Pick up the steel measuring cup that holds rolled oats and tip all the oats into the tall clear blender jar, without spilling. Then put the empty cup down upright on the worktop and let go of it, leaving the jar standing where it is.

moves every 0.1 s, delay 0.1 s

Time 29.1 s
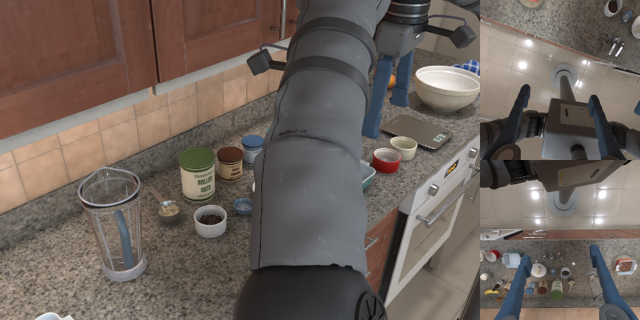C533 R561592425500600500441500419124e628562461 L526592374500600500558500581124e511564300

hold
R497503502500503501500
R492507506501507502500
R486512510501511503500
R480516514502515504500
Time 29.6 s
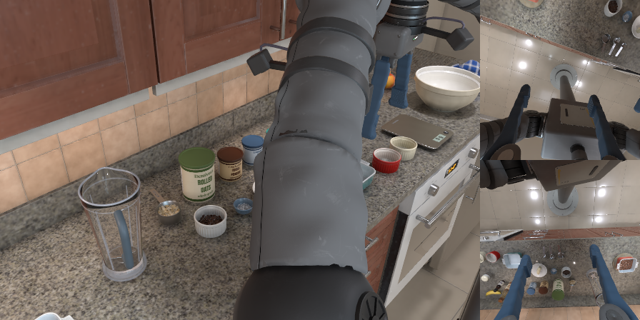C533 R560593426499600500438499421124e628562461 L526592374500600500558500581124e511564300

R476520517502518505500
R472524519502521507497
R470526521501523508500
R468527522501524508500
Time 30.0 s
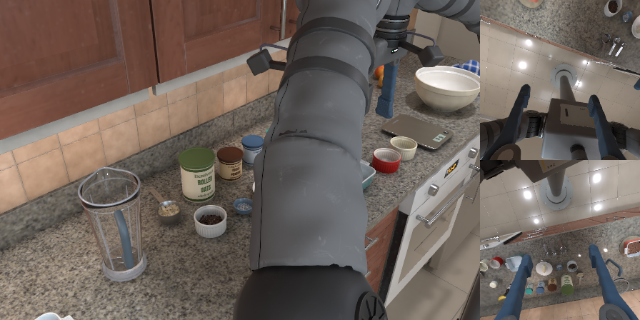C533 R552599431494600503424497435121e625565465 L526592374500600500558500581124e511564300

R466528523501525508500
R465528524500525509497
R464529524500525510500
R464529525499525510500
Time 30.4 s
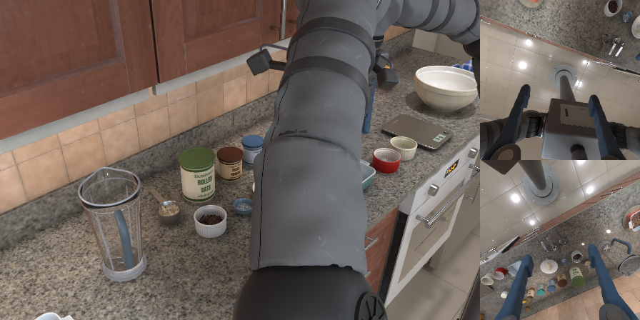C533 R542608438487599506410491457118e621570470 L526592374500600500558500581124e511564300

R464529524499525510500
R463529524498525510500
R462529525498524510500
R462529525497524510497
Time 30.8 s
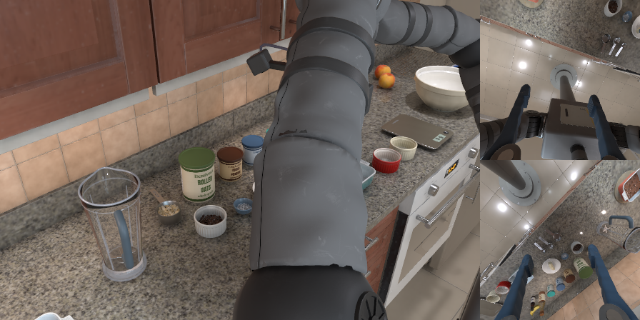C533 R530617445479597510403481483118e617576475 L526592374500600500558500581124e511564300

R461529525496524511500
R461529525496524511496
R461529526496524511500
R460529526495523511500
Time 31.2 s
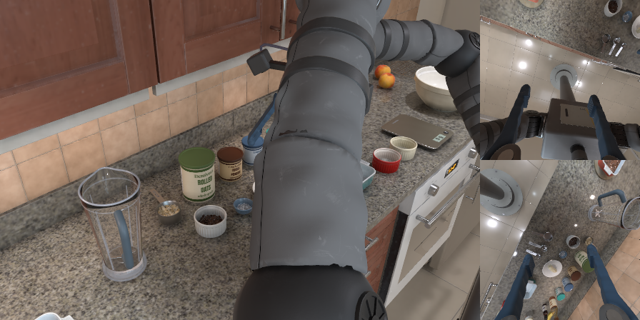C533 R518626453471595512405470509114e612582479 L526592374500600500558500581124e511564300

R460529526495523512500
R460529526494523512497
R460529526494523512500
R460529526493523512500
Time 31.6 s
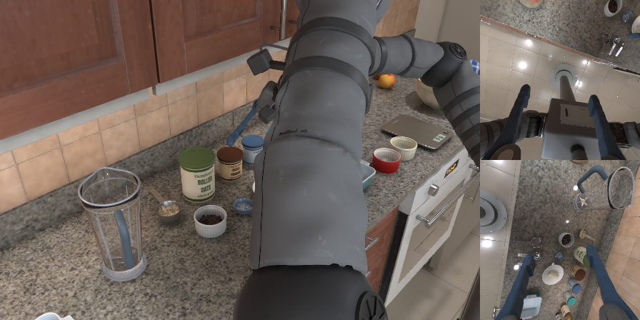C533 R506635461464592515415461535111e606590482 L526592374500600500558500581124e511564300

R460529526493523512500
R460529526492522513500
R460528525492522513500
R460528525491521513497
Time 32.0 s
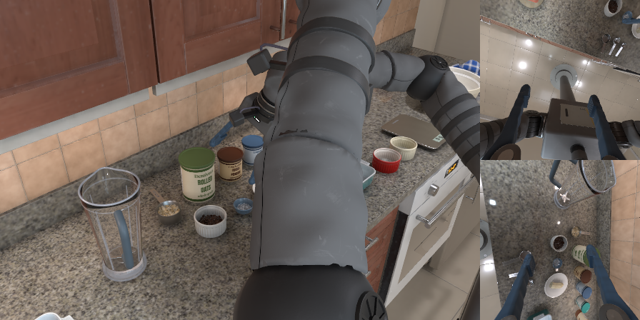C533 R493645469457588517431455557111e600598484 L526592374500600500558500581124e511564300

R461528525491521513500
R461528525490521513496
R462527525490521513500
R462527525489521514500
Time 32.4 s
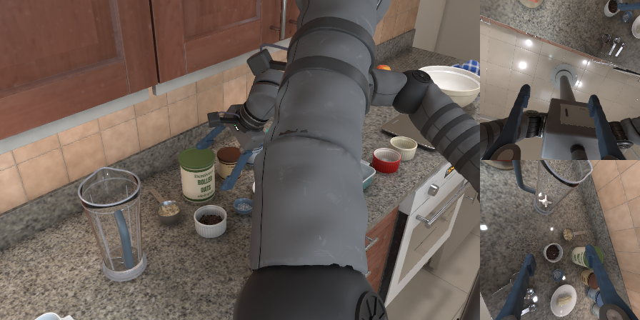C533 R481653477450584519453455576107e595607486 L526592374500600500558500581124e511564300

R463526524489520514500
R464526523488520514500
R465526523488519514500
R467526522487519514496
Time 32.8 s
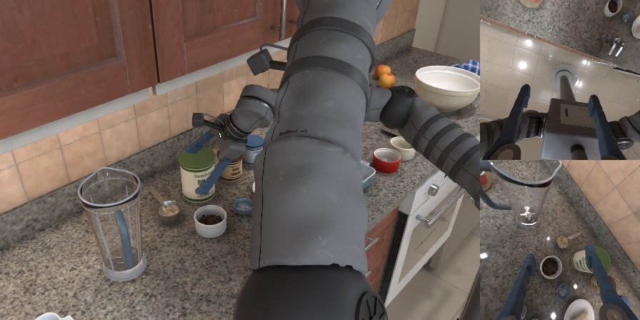C533 R469662485443579521477460589107e589617486 L526592374500600500558500581124e511564300

R468526521487519514500
R470525520486518514495
R471524519486518514500
R473523518486517514500
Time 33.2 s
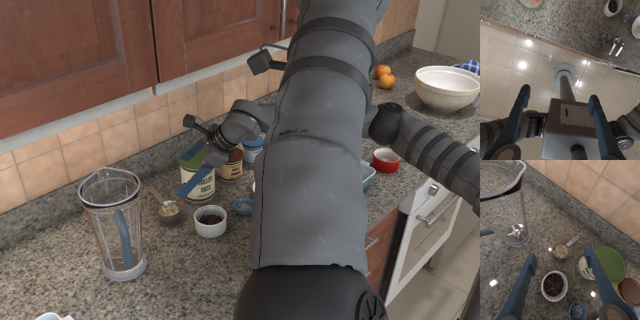C533 R459670491436574522501472596102e584627485 L526592374500600500558500581124e511564300

R475523518485517514500
R477523516485517514500
R479525516486515513500
R480528516489512510497
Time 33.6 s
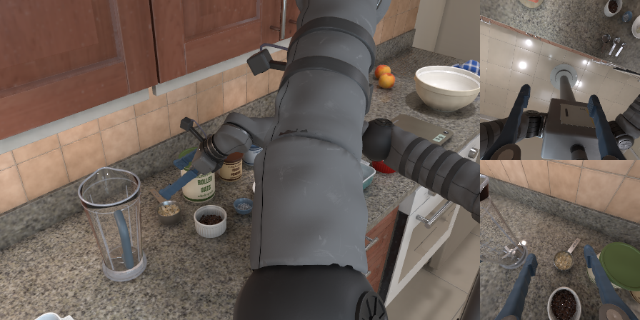C533 R451677496430568522522490597102e581636483 L526592374500600500558500581124e511564300

R483529514493508507500
R487529512
R493523508
R497515505
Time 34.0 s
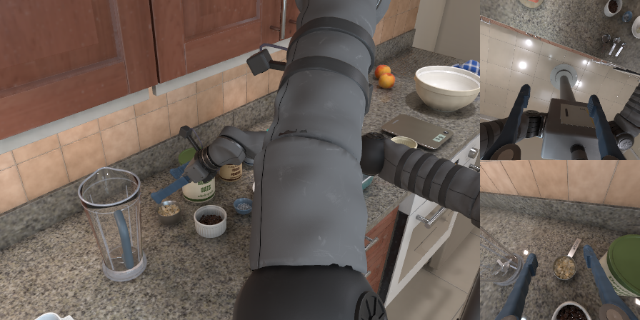C533 R446686501427565523530500595099e577644480 L526592374500600500558500581124e511564300

hold
hold
hold
hold
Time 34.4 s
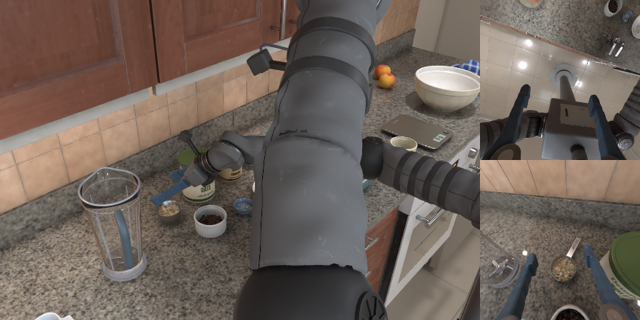C533 R446688502427564524531500595099e576647479 L526592374500600500558500581124e511564300

R500500500
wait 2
R500508500
R500518500
R501529500
R501535500
R501536500
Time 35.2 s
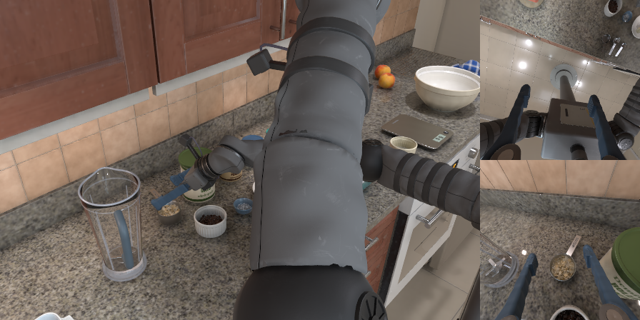C533 R446693502427564524531500595099e576649478 L526592374500600500558500581124e511564300

R501536500
R500531500
R500526500
R500517500
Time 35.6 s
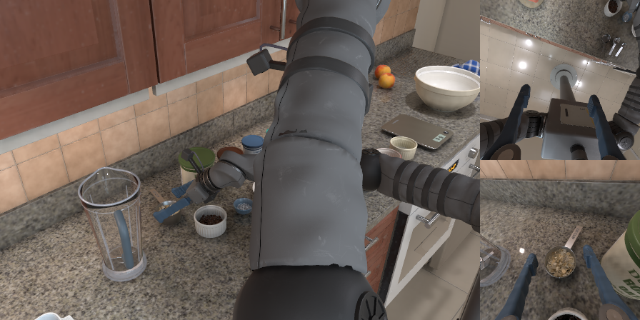C533 R446704502427564524531500595099e576655477 L526592374500600500558500581124e511564300

hold
hold
R500501500500500500460
R500501500500500500460
